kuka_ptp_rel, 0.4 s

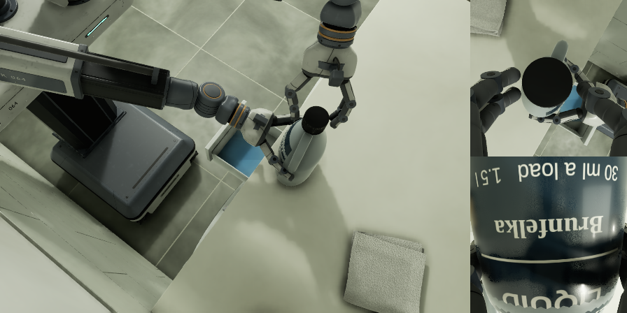R joints -31 73 154 -102 -21 17, 754 158 1000, 96 17 -20, -18 98 -1, 126, tips 0 -72 146, 12 72 146, -12 73 146. L joints 9 103 250 28 -92 23, 752 166 1164, 23 -44 -87, -88 -47 0, 59, tips 0 38 146, 12 -37 147, -12 -37 147. Torso joints 711. Camera 806 -176 1777, -20 28 -94, 81 59 0

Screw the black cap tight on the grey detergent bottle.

R: GRIP(112.9)
L: PTP_REL {A1 -1.34, A2 0.61, A3 -27.4, A4 -4.17, A5 6.58, A6 14.97}
L: GRIP(58.9)
